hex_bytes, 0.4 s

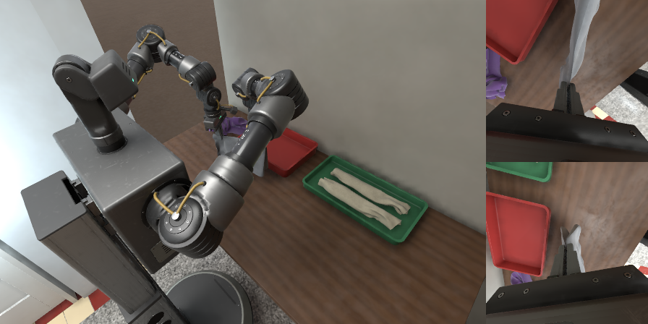R 15 674 815, 6 100 6, -37 7 -93, 4. L -159 673 885, 6 100 5, -36 7 -93, 4. Base. Camera 1755, -6 68 73, 100 9 0

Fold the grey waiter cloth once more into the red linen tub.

75C80D7FC893831A84F23767626825895829A92FFF800800800
